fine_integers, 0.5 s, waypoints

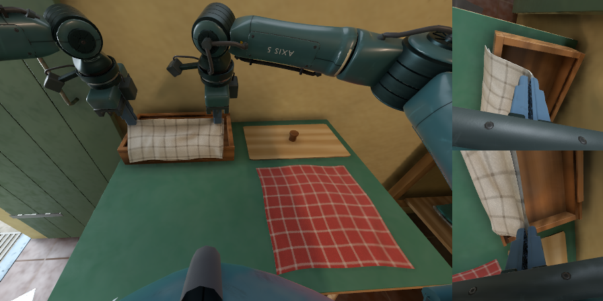R 522 -23 123, 29 -1 -96, 96 -3 29, 3. L 534 197 124, 30 -1 -96, 96 -2 30, 2. Base. Head -5 42. Camera 112 -8 380, 74 -7 -67, -9 -100 0
52222,-2276,12324,20933,20337,2979,299,53364,19746,12380,20741,20389,3013,226,0,0,0,-915,7392

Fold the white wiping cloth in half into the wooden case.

58283,-2217,7727,20576,20209,3374,503,59128,19727,7841,20410,20165,3520,0,-11,3,0,-919,7386
